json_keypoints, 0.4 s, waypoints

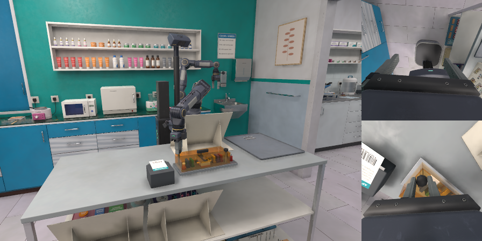R -208 -708 104, 0 0 -100, 67 75 0, 27. L 419 151 385, 0 0 -100, 0 -100 0, 110. Base. Camera -479 -1739 537, 26 94 -23, 96 -27 -1
{"right": {"points": [-207.8, -708.0, 224.0, -223.4, -725.1, 103.9, -192.1, -690.1, 104.0]}, "left": {"points": [418.8, 150.7, 504.8, 418.7, 85.9, 384.7, 418.6, 215.9, 384.8]}, "base": [0.0, 0.0, 0.000]}

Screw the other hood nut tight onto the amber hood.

{"right": {"points": [-208.9, -706.1, 223.2, -235.3, -721.6, 103.1, -182.0, -690.1, 103.3]}, "left": {"points": [418.6, 150.9, 504.8, 418.5, 86.0, 384.7, 418.5, 216.0, 384.9]}, "base": [-0.2, 0.0, 0.000]}
